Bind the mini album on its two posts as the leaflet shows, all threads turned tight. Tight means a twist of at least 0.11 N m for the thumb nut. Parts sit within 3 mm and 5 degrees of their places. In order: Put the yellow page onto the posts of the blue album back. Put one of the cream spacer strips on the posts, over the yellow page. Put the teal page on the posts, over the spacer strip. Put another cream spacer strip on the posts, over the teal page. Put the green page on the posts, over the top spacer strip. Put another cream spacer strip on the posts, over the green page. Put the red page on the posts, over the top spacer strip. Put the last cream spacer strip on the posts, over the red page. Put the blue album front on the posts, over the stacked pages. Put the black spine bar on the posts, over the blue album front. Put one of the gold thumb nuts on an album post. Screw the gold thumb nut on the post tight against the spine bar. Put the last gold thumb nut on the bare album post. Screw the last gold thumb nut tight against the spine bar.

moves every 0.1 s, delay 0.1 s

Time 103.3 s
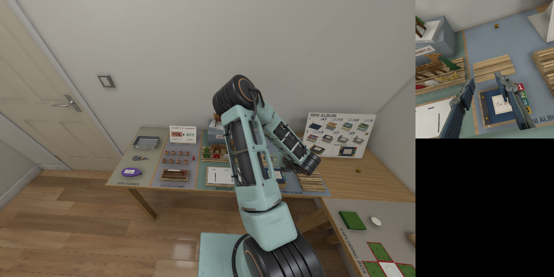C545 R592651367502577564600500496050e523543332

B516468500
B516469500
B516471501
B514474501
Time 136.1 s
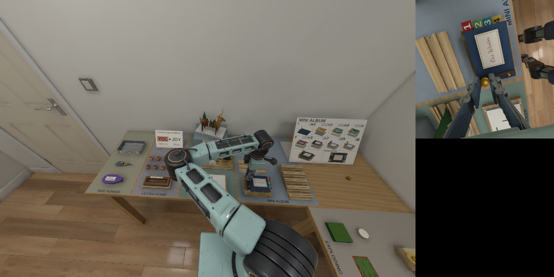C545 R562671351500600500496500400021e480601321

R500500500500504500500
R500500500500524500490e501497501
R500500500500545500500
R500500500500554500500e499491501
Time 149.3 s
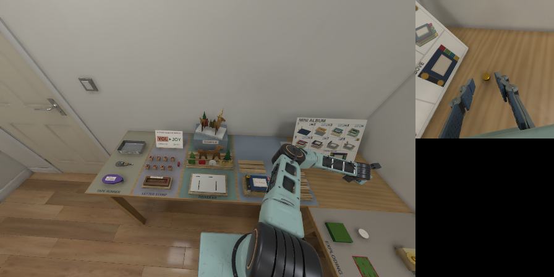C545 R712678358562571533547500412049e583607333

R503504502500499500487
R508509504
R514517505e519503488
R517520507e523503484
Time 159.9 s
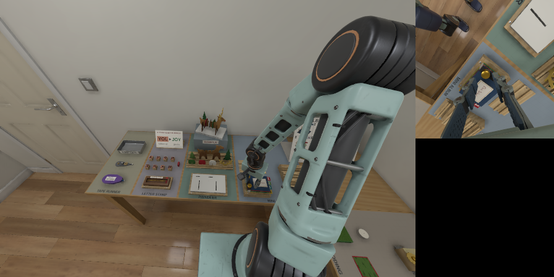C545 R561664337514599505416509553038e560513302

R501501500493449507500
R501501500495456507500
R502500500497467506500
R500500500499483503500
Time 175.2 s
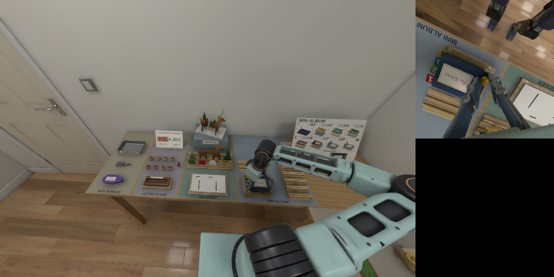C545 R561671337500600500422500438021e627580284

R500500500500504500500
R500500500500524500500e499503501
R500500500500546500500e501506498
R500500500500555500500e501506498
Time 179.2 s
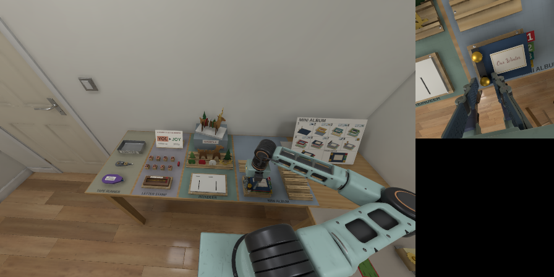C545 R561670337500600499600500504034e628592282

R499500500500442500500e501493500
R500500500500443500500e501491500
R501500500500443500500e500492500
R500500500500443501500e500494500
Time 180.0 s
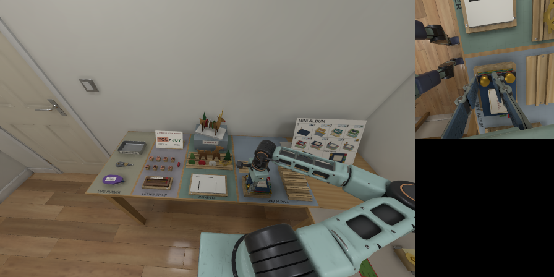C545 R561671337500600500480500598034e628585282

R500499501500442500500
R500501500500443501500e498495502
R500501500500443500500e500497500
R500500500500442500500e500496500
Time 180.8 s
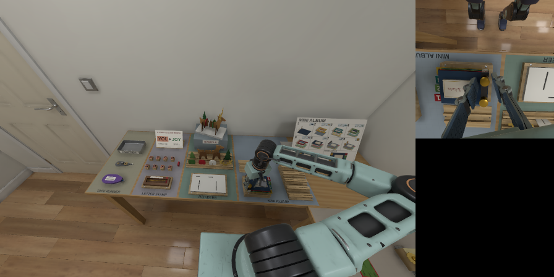C545 R561670337500600500407500463034e627580283

R500500500500488500500
hold
hold
hold
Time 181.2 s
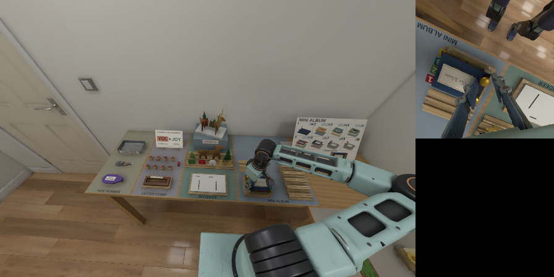C545 R561670337500600500422500438034e627579284

hold
hold
hold
hold
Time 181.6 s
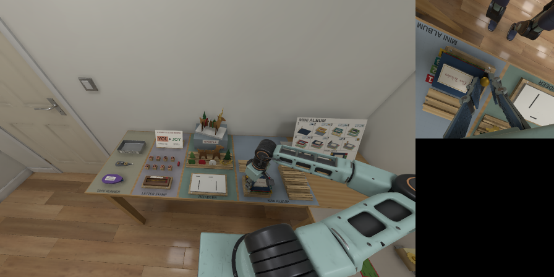C545 R561670337500600500422500438021e627579284

R500500500500504500500
R500500500500524500500
R500500500500546500500e501504499
R500500500500555500500e501508499
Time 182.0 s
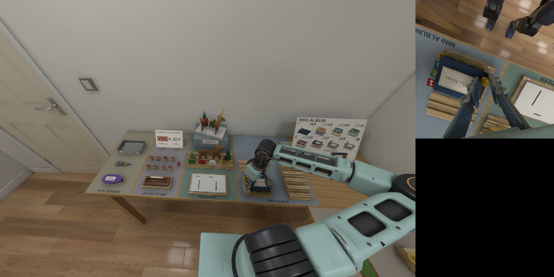C545 R561670337500600500413500451021e627579284

R500500500500557500500e500507500
R500500500500558500500e501506498
R500500500500558500500e501506498
R500500500500557499500e500505501
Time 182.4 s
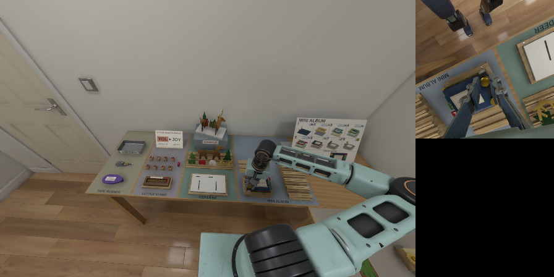C545 R561671337500600500406500533021e627582283

R500500500500557499500e500505501
R500500500500558500500e501508498
R500500500500559500500
R500500500500558500500e500508499
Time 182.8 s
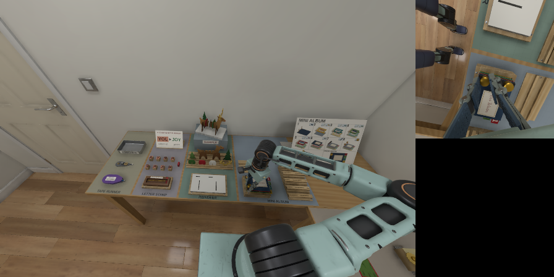C545 R561671337500600500464500593021e628585282

R500500500500558499500e501509499
R500500500500558500500e499508500
R500500500500557500500e500506499
R500500500500558500500e499509500
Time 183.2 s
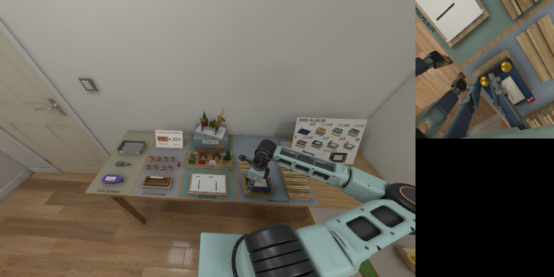C545 R561671337500600500549500587021e628588282

R500500500500558500500e500511498
R500500500500557500500
R500501500500558499500e500507500
R500501500500558499500e500512499
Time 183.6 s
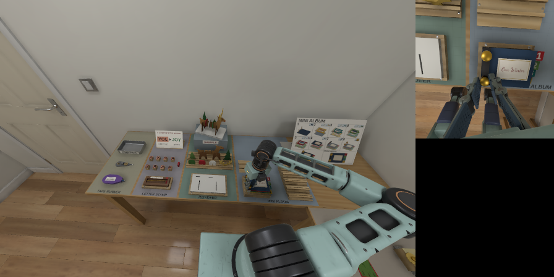C545 R561672337500600500598500518021e628592281

R500500500500558500500
R500500500500558500500e499511499
R500501500500558499500
R500501500500559500500e499513498
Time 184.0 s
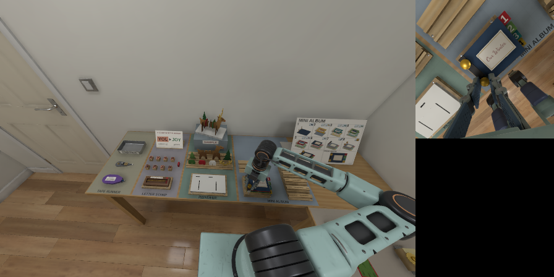C545 R561671337500600500577500437021e628596281

R500501500500553500500
R500501500500533500500e499509499
R500500500500512500500
hold
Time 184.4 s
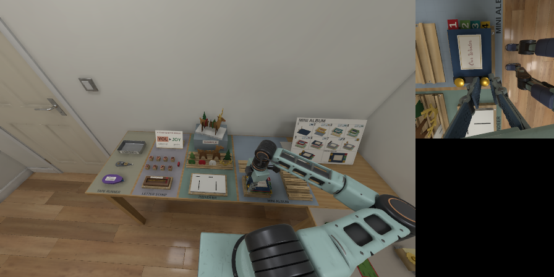C545 R561671337500600500516500401021e628600280

hold
R500500500500498500513
R500500500500493500500
R500500500500474500500e499494503
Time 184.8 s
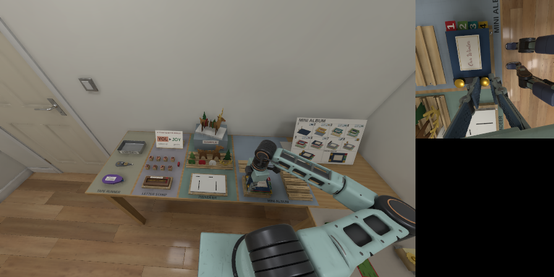C545 R561671337500600500515500401022e628601280

R500500500500454500500e501491501
R500500500500444500500e501490501
R499500499500442500500
R499500500499443500500e501489503
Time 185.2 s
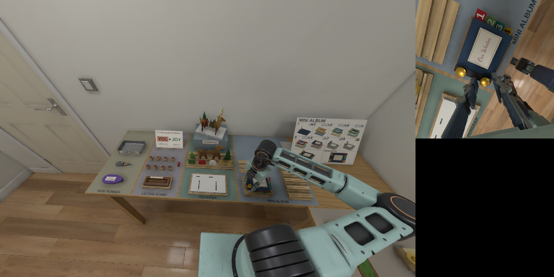C545 R561671337500600500559500419034e628597280

R500500500499443500500
R500500500500443501500e500493500
R500500500500443501500
R501500500500443500500e500491501
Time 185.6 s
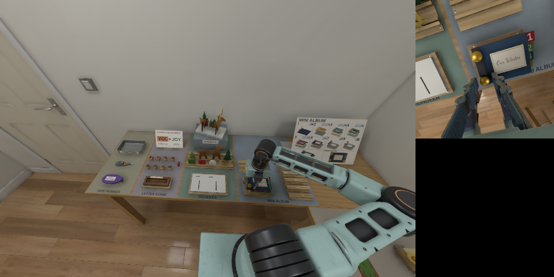C545 R561671337500600499600500504034e628592282

R500500500500442500500e500493501
R500500500500443501500e500493500
R500500501500443501500e501492499
R500500500500443500500e499493502
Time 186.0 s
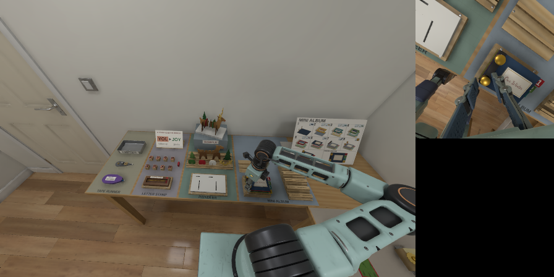C545 R561671337500600500562500579034e628588282

R500500500500442500500e499494502
R500500500500442500500
R500500500500443500500e499493502
R500500500500443500500e500497500
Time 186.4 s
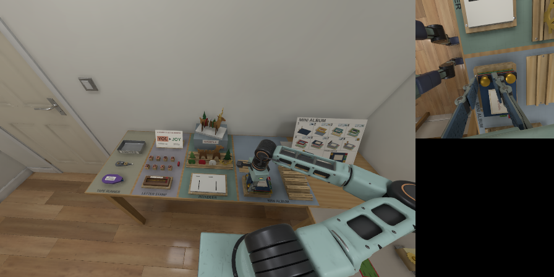C545 R561670337500600500480500598034e628584283

R500501500499442501500
R500500500499442500500e500494501
R500499500500443500500
R500500500500443500500e501495499
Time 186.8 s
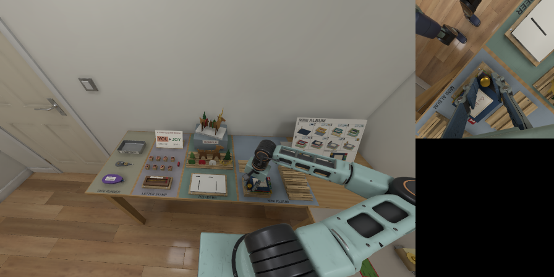C545 R561671337500600499418501557034e627582283

R500500500500442500500
R500500500500442500500e499495501
R500500500500447500479
R500500500499467500500e501499500
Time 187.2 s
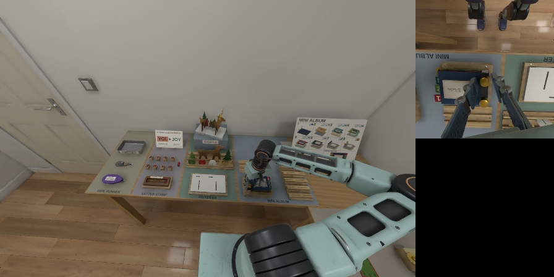C545 R561671337500600500407500464034e627579284

R500500500499489500500
R500500500500498500500
hold
hold
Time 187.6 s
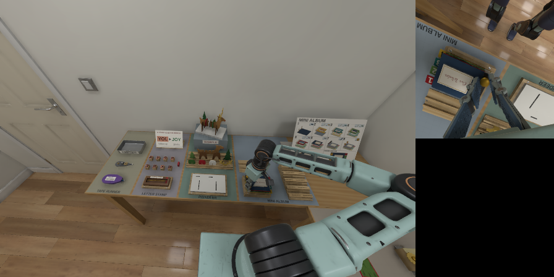C545 R561671337500600500422500438021e627579284

R500500500500504500500
R500500500500524500490
R500500500500545500500e500504500
R500500500500554500500e500508500
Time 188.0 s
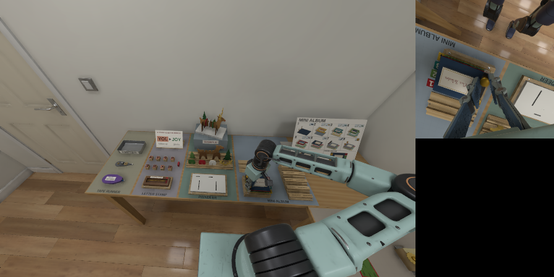C545 R561671337500600500417500444020e627579284

R500500500500555500500e501507498
R500500500500556500500e501505498
R500500500500557499500e502506498
R500501500500556499500e501506500
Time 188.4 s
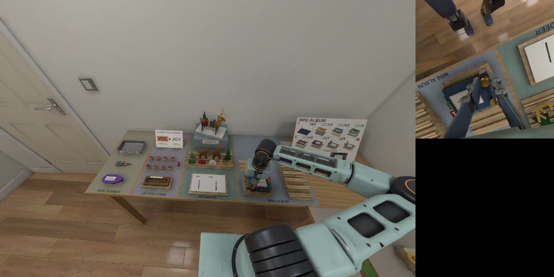C545 R561671337500600499405500530020e627581283

R500500500500556499500e502507498
R500500500500556500500
R500500500500556500500e501505498
R500501500500556499500e502509498
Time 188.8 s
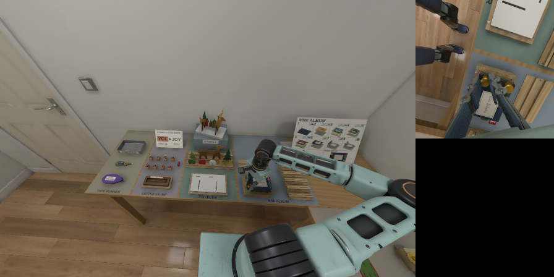C545 R561670337500600499459501591020e628584283

R500500500500556499500
R500500500500556500500e501508498
R500501500500556500500e501511497
R500501500500556500500e500509499
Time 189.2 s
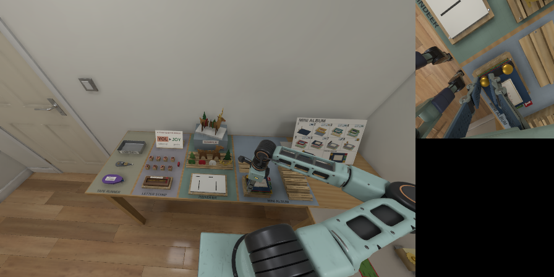C545 R561671337500600499541500591020e628587282

R500501500500556499500
R500501499500555499500e500510499
R500501499500556500500
R500501499500555500500e499511499
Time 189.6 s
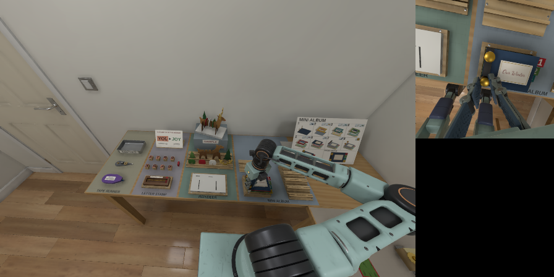C545 R561670338500600499592500539020e628590282

R499501499500556500500e499512499
R499501499500555500500e499511499
R499501500500554500500e499509500
R499501500500544500500e498509501
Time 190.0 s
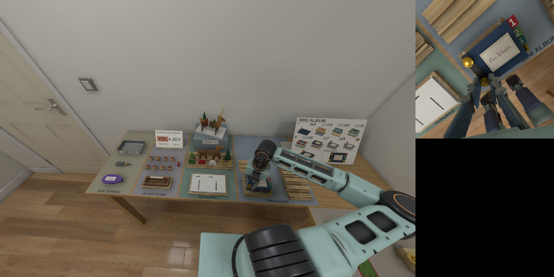C545 R561671337500600500586500448020e628595281

R499501500500533500500
R500501500500527500500e498506501
R500501500500527500500
R500500500500527500500e499508499
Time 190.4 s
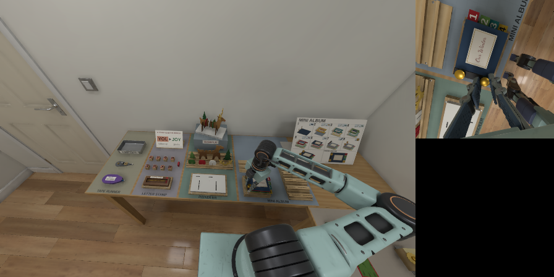C545 R561671337500600500546500411020e628598280

R500500500500525500500
R500501499500516500500
hold
R501500499499502500500
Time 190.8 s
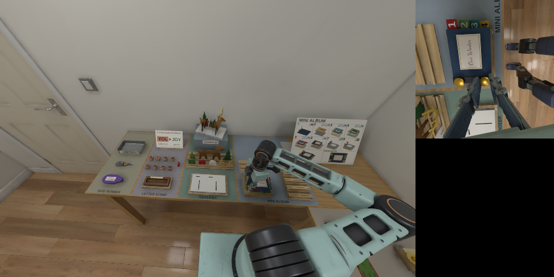C545 R561671338500600500515500401021e628601280

hold
hold
R501500499500500500513
hold
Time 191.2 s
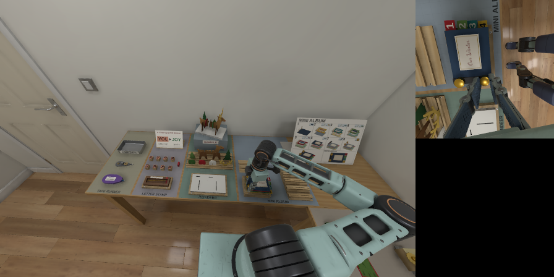C545 R561671337500600500514500401021e628601280

R500500500
hold
R500500501500500500506
R500494500
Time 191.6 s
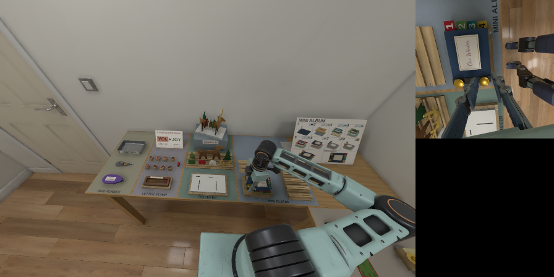C545 R561671337500600500513500401034e628601280

R500486499500500500540
R500474496e501488500
R500465490e502484496
R498464477e504484487
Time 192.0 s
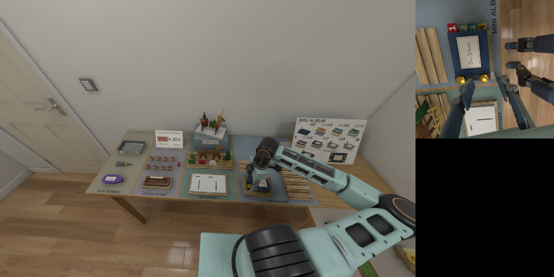C545 R561665337500600500513500401057e628597280

R498468464e506485476
R498474460e506487472
R499481467e503490478
R499491482498500500500
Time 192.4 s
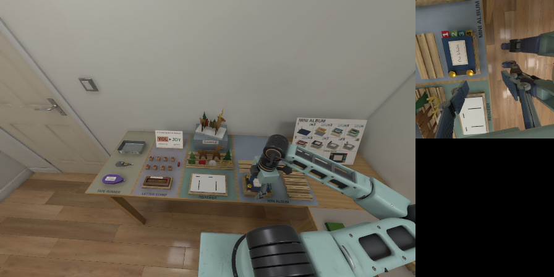C545 R560651324500600501513501401079e630591271

hold
R500500500
hold
hold
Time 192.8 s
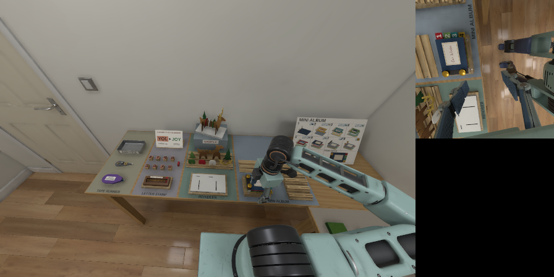C545 R560648319500600499513499401079e631588268

hold
hold
hold
hold
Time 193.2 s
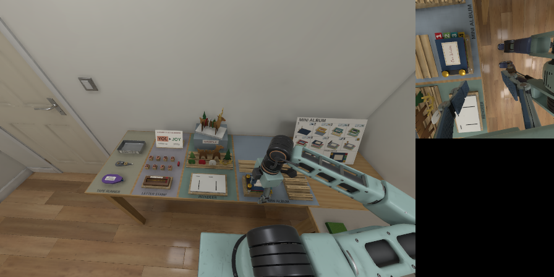C545 R560648319500600499513499401079e631588268

hold
hold
hold
hold
